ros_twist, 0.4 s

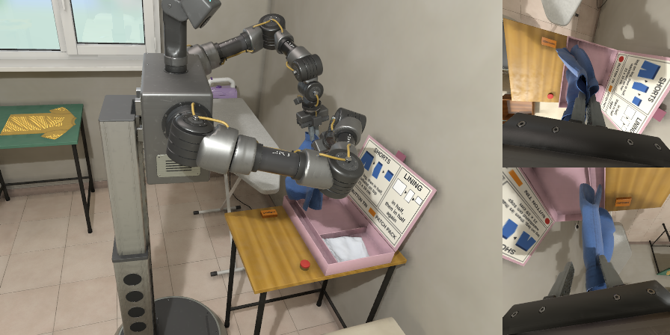R 586 51 397, 15 64 -75, -96 -8 -26, 47. L 575 121 423, 27 2 -96, 96 8 27, 6. Base. Camera 4 -1035 1049, 23 82 -53, 97 -22 9

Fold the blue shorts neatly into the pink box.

right_twist: {linear: {x: -0.014, y: -0.003, z: 0.001}, angular: {x: -0.04, y: 0.02, z: 0.00}}
right_gripper: {position: 0.018}
left_twist: {linear: {x: 0.000, y: 0.000, z: 0.000}, angular: {x: 0.00, y: 0.00, z: 0.00}}
left_gripper: {position: 0.004}
cmd_vel: {linear: {x: 0.000, y: 0.000}, angular: {z: 0.000}}
